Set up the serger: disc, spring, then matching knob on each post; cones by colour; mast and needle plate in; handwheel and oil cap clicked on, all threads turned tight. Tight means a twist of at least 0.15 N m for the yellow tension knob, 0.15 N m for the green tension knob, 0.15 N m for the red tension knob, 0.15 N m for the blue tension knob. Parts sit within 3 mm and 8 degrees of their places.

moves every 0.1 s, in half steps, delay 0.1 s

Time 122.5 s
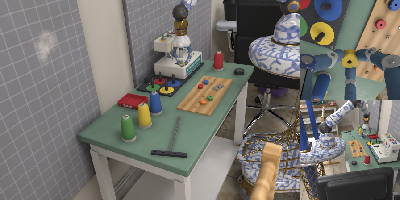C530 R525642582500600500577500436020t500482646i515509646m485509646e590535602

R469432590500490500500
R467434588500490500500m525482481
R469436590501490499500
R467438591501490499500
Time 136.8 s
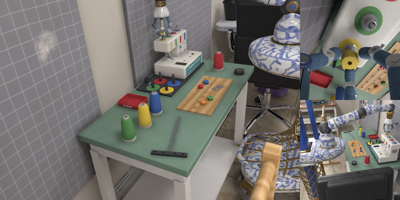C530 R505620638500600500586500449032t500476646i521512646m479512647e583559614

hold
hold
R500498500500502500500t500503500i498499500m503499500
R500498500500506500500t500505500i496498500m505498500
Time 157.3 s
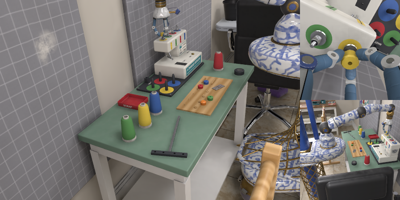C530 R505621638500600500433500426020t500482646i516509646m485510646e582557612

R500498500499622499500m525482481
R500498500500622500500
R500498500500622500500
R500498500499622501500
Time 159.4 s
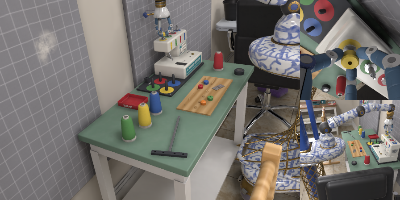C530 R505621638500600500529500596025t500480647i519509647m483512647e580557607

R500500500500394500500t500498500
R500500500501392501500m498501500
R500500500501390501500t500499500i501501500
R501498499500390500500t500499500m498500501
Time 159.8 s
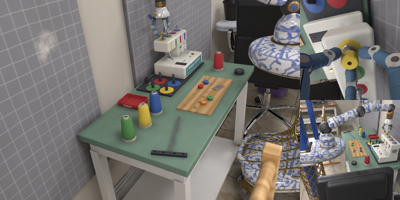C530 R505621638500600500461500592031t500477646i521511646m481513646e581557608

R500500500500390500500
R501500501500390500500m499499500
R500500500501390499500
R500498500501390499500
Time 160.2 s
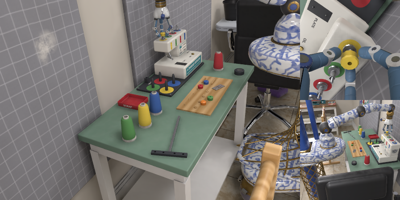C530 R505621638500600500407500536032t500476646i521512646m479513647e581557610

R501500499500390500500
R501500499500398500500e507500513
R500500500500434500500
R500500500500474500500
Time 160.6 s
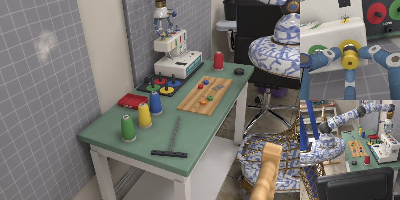C530 R505621638500600500408500460032t500476646i521512646m479512646e582557611

hold
hold
R500500503500504500500t500502500i498500500m502499500
R499500501500506500500t500504500i496499500m504498500
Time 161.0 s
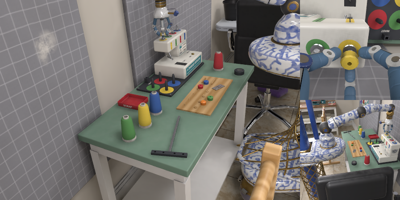C530 R505621638500600500414500450032t500476646i521512646m479512646e582557612

R500500500500514500500t500504500
R501498499500528500500t500504500i497498500m504498500
R500498500500560500500t500504500i497498500m501499500
R500500500500590500500t500499500i497498500m499499500
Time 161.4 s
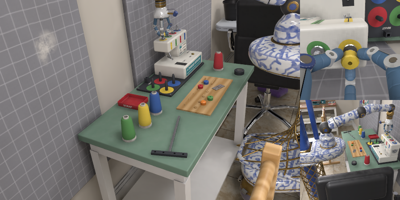C530 R505621638500600500409500460025t500480647i518511646m482511647e582558612

R501500499500604500500t500504498i495498498m505496498
R499500499500606500500t500514493i484492491m516490491
R500500500500606500500t500521489i474488484m526485483
R500500500499608501500i474489484m524483483
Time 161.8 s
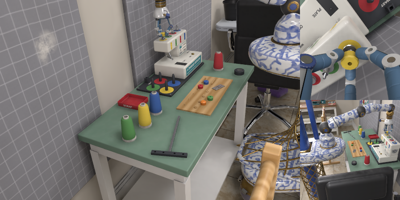C530 R505621638500600500404500528022t500481646i518507646m484511646e581557610

R500498500499608501500t500517492i476494488m516482488
R499498499500608500500t500518491i472494485m516479486
R499498499500608500500t500521489i469494482m518476484
R499498499500602500500t500522488i467494481m518475483
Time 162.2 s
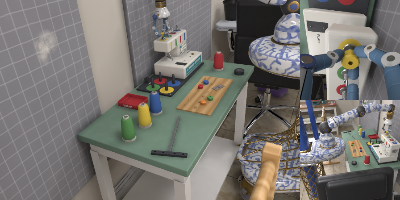C530 R505621638500600500450500587021t500482646i519504646m489514645e581557609

R500500500500482500500i467495481m518474483
Ri466496481m516473483
Rm518473482
hold
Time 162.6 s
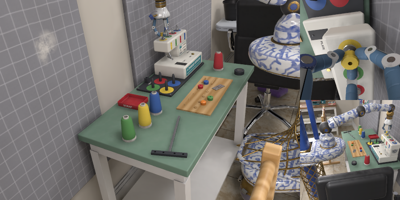C530 R505621638500600500460500592020t500482646i516508645m486511646e581557609

Ri470492482
R503500500500502500500
R503500500500506500500
R503500500500512500500
R503500500500516500500
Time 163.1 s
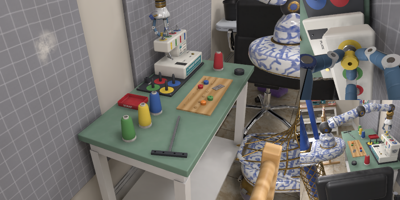C530 R505621638500600500461500592020t500482646i516508645m486511646e581556609

R503500500500516500500m520473481
R500498500500494500500
hold
Rt501522488i469493481m520472480
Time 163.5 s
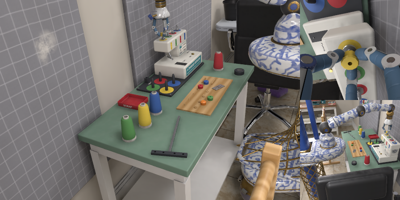C530 R505621638500600500466500594020t500482646i516508645m486512646e581556608

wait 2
Rt500511495i485495493m513486492
Rt500499500i500499500m501500500
Ri501500500m499500500
R501498499t500499500i501501500m498500500
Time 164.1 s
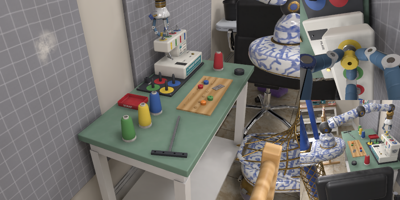C530 R505621638500600500463500593022t500481646i517508646m486512646e581557608

R501484499500498500500t500499499i500501499m498500499
R503466497500492500500t500498499i501502499m497500499
R509446486500476500500t500494500i504504500m494502500
R518440469500460500500t500495501i505504501m493501501
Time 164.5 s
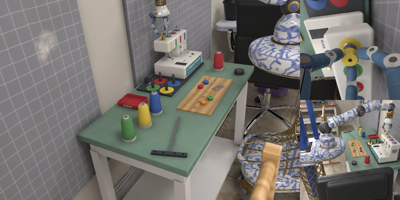C530 R505618638500600500461500592026t500479645i519510646m483513646e581555608

R533452444500442500500t500496501m495501501
R545472422500428500500
R551492414500420500500m499500500
R548508417499416499500
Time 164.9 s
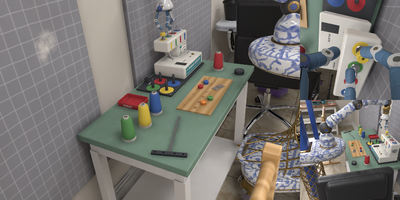C530 R511608627500600501429499570037t500474646i523513647m477514647e589538604

R545520425499416499500
R542524428499416499500
R539526431500416500500
R537528435500416500500
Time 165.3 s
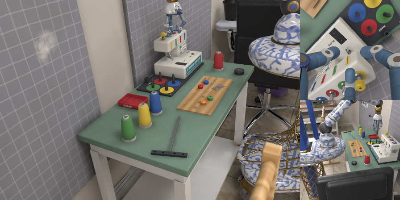C530 R521611611499600500401499517038t500473646i523514647m476514647e598526601

R536530439499416499500
R534530440499416499500e512492507
R534530440500416500500e511494509
R534532443500416500500
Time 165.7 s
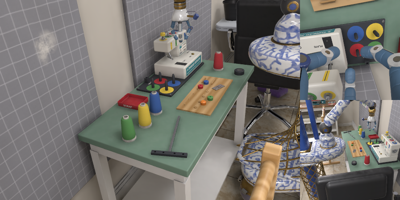C530 R528618597499600500410500456038t500473646i523514647m476514647e602522601

R533534444500416500500
R532536443499416499500
R532538443499416499500
R533538444500416500500
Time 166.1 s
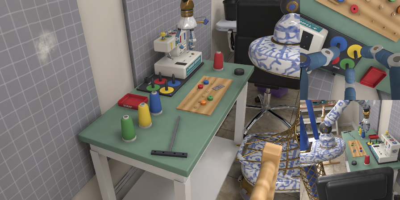C530 R535625585500600500452500412038t500473646i523514647m476514647e603521602

R533540444500418500500
R534542443500418500500
R533546442500416500500
R533548442500416500500
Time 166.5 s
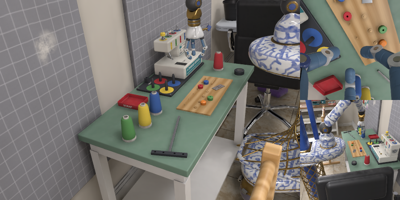C530 R542634573500600500511500401038t500473646i523514647m476514647e601524602

R534554440499416501500
R536558439499416501500
R537566438500418500500
R536576439500420500500
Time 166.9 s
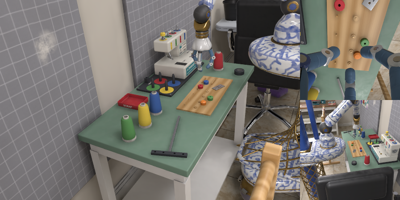C530 R548645561500600500566500425038t500473646i523514647m476514647e595529601

R531580449500432500500e452554481
R522576463499446501500
R512560481499468501500
R504544493500486500500
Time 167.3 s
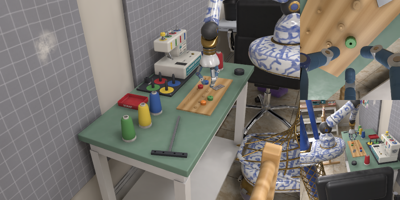C530 R555661550500600500594500467038t500473646i523514647m476514647e585540596

R503522500
hold
hold
R499500501
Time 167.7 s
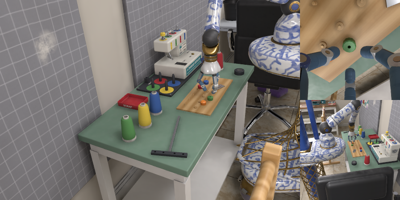C530 R555667549500600500596500473038t500473646i523514647m476514647e582544595

R499502501
R499508501
R499518501
R499528501
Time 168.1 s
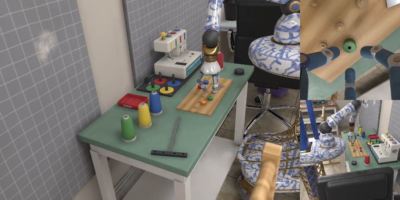C530 R555668549500600500596500473038t500473646i523514647m476514647e582544595

R500532500
R501534501
R500532500
R500526500
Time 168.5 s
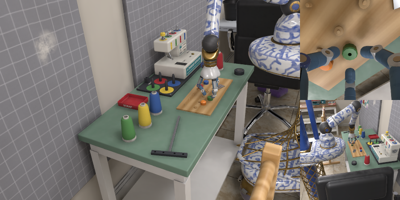C530 R555675549500600500596500472038t500473646i523514647m476514647e579549593

R500516500
R500508500
hold
hold
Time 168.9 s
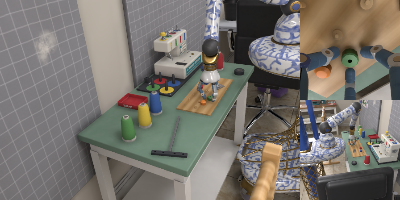C530 R555679549500600500596500472038t500473646i523514647m476514647e578551592

hold
Rt500504500i496497500m504497500
hold
Rt500504500i496497500m504497500
Rt500504500i495498500m505498500
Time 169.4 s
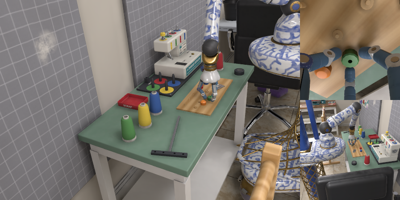C530 R555679549500600500596500472031t500477646i520511647m479512647e578551592

Rt500504500i495498500m505498500
Rt500504500i495498500m505498500
Rt500501500i499499499m501499499
Rt500508496i488493493m512493493
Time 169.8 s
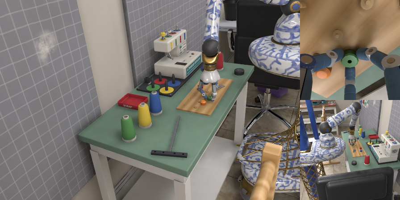C530 R555679549500600500596500472024t500480647i517510647m483510647e578551592

Rt500517491i478487486m522487486
Rt500523487i472484480m528484480
R501492501t500522488i473484481m527484481
R501476501m526484482
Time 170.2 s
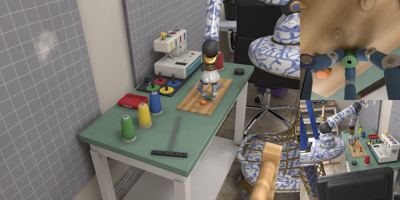C530 R555679549500600500596500472020t500482646i515509646m485510645e578551592

R497460506
R491448517
R485440536500502500500
R477432554500504500500
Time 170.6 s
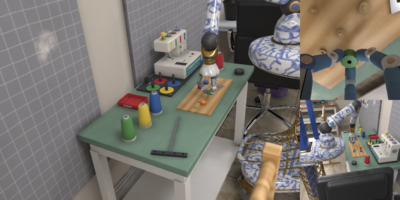C530 R554670552500600500596500472020t500482646i515509646m485510645e581546595

R471430568500506500500
R466430578500506500500
R465432582500506500500
R465434582500506500500
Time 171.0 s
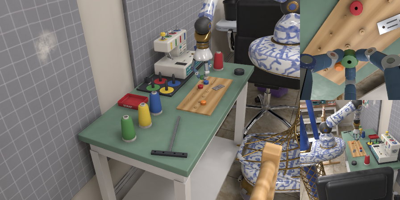C530 R548655567500600500595500468020t500482646i515509646m485510645e590538606

R463436584500508500500
R462438585500508500500
R462440585500508500500
R463440587500508500500
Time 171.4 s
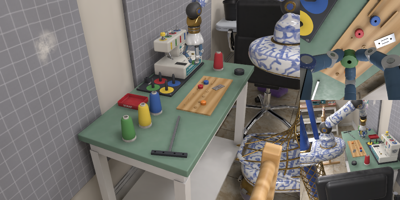C530 R540642584500600500593500463020t500482646i515509646m485510645e598534615

R463442587500508500500
R463444589501508499500i474484482m525483482e518506527
R462444588501508499500e512510524
R460446589501508501500
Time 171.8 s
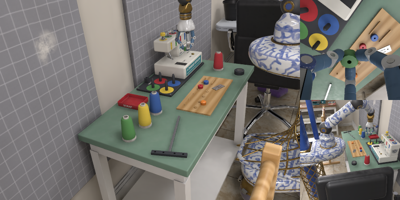C530 R533629603500600500591499458020t500482646i515509646m485509645e604533622

R460448589501508501500
R462450591501508501500
R460452592500508500500
R460454595501508499500
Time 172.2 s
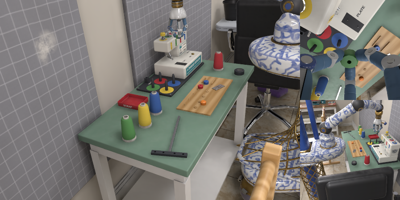C530 R525618622500600499588500453020t500482646i515509646m485509645e604536625

R460460595503506500500
R457468595503504500500
R462482588501504501500
R468502574501504501500
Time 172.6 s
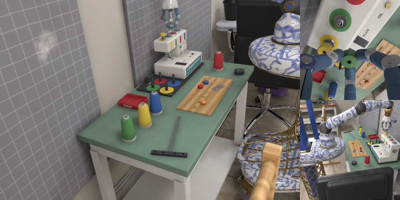C530 R517610642501600499586499449020t500481646i515509646m485509645e597545625

R477518552
R489530527503502500500
R495526510
R499514501
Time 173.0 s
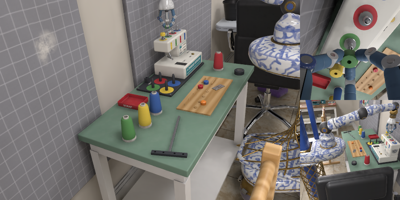C530 R513614651500600499585499447020t500481646i515509646m485509645e589557623

hold
Rt500522488m525483483
hold
R500500500
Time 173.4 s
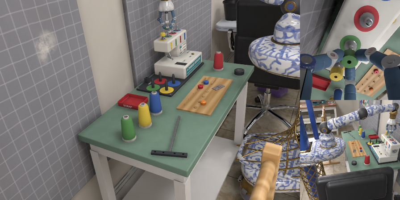C530 R513615651500600500585500447020t500482646i515509646m484509646e589557623

R503504500
R503508500
R501508501
R500510500
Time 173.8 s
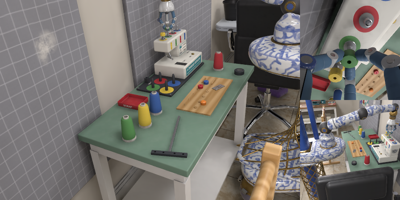C530 R513616651500600500585500447020t500482646i515509646m484509646e590557624

R500510500
R500508500
R500508500
R500506500
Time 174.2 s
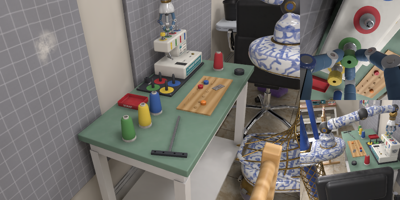C530 R513618651500600500585500447020t500482646i515509646m484509646e590558624

hold
hold
R500502500500514500500
R500502500500530500500
R500502500500554500500t500522487i475483482m524482482
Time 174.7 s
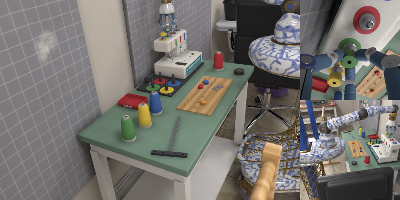C530 R513619651500600500583500444020t500482646i515509646m485509646e590557625

R499502499500576500500
R499502499499596499500
R500502500499608499500
R500502500499612499500e499500496
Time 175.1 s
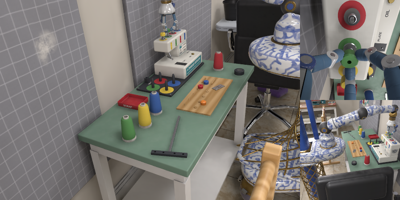C530 R513619651500600500545500411020t500482645i515509646m485509646e590556624

R500502500500612500500
R500502500500612500500
R500502500500612500500
R500502500499614499500
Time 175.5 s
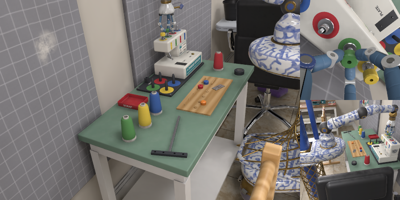C530 R513619650500600500467500406020t500482645i515508646m484509646e589555623

R500502500499614499500
R500502500499612499500
R501502501500612500500e500500500
R501502501500612500500
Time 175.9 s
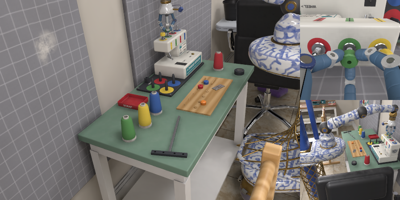C530 R513619650500600500409500460020t500482645i515509646m484509646e588555621

R501502501499612501500
R501502501499612501500
R501502501499612499500
R501502501499614499500
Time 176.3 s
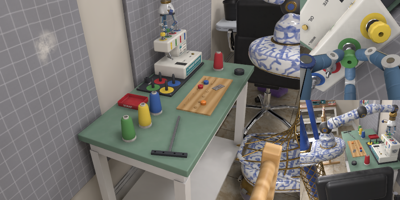C530 R513619651499600500408499538020t500482645i516509646m485509645e588554620

R501502501500614500500
R501502501500612500500
R501502501500612500500i474484483m523481483
R501502501500612500500
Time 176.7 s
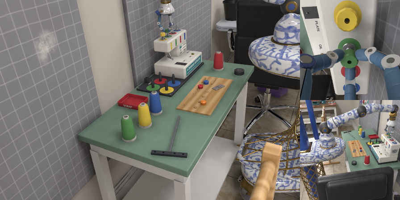C530 R513619651500600500465500594020t500482645i516509646m485509645e587554618

R503502500500604500500
R501502499500568500500
hold
hold
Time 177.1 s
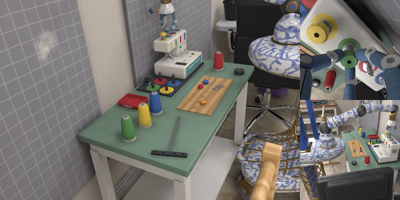C530 R513619651500600500532500595020t500481645i515509646m485509645e586553616

hold
R500502500500502500500t500512495i486491493m512490493
Rt500499500i499500500m501500500
R500502500499494499500i501500500m499500500
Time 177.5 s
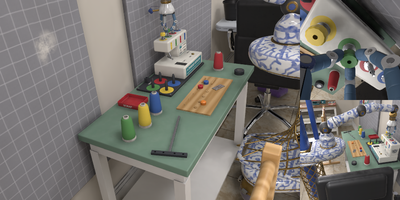C530 R513619651500600500535500594021t500481645i516509646m484509646e586553616

R501502499499478499500t500499500i501501500m499500500
R501502499500438500500t500499500i501501500m499501500
R501502499500400500500t500498500m499501500
R500500500500382500500i501500499e508506514
